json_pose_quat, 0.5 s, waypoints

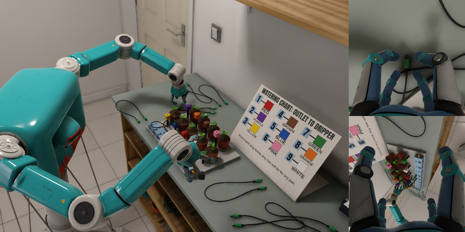R 604 -139 248, 25 60 -76, -96 24 -12, 126, tips 0 -73 123, 72 0 123, 0 72 123, -72 0 123. L 520 511 51, 5 32 -94, 79 56 24, 40, tips 0 27 123, 26 0 123, 0 -27 123, -26 0 123. Base. Camera 604 -938 1003, -6 81 -59, 100 8 0
{"right": {"position": [0.604, -0.139, 0.248], "rotation": [0.305, -0.593, 0.727, 0.165], "gripper": 0.126, "thumb": [0.000, -0.073, 0.123], "index": [0.072, 0.000, 0.123], "middle": [0.000, 0.072, 0.123], "ring": [-0.072, 0.000, 0.123]}, "left": {"position": [0.520, 0.511, 0.051], "rotation": [0.049, -0.439, -0.883, -0.159], "gripper": 0.040, "thumb": [0.000, 0.027, 0.123], "index": [0.026, 0.000, 0.123], "middle": [0.000, -0.027, 0.123], "ring": [-0.026, 0.000, 0.123]}, "base": [0.000, 0.000, 0.000]}

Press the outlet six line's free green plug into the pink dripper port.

{"left": {"position": [0.521, 0.511, 0.033], "rotation": [0.046, -0.441, -0.881, -0.162], "gripper": 0.035, "thumb": [0.000, 0.023, 0.122], "index": [0.022, 0.000, 0.122], "middle": [0.000, -0.023, 0.122], "ring": [-0.021, 0.000, 0.122]}}
